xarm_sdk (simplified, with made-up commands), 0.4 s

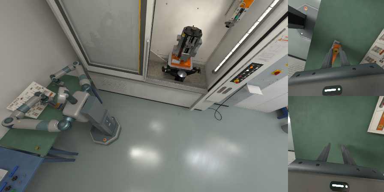R 581 -318 78, 0 0 -100, 100 -1 0, 46. L 504 -16 134, 1 0 -100, 87 50 1, 26. Base. Camera -731 395 1460, 5 -52 -85, -98 -18 5
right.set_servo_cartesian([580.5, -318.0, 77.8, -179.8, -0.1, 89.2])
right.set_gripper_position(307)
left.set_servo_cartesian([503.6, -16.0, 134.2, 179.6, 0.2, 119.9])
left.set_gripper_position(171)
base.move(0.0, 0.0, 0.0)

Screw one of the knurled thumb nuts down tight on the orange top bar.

right.set_servo_cartesian([580.7, -317.9, 77.7, -179.8, -0.1, 89.2])
left.set_servo_cartesian([502.9, -15.7, 133.3, 180.1, 0.1, 119.7])
left.set_gripper_position(238)
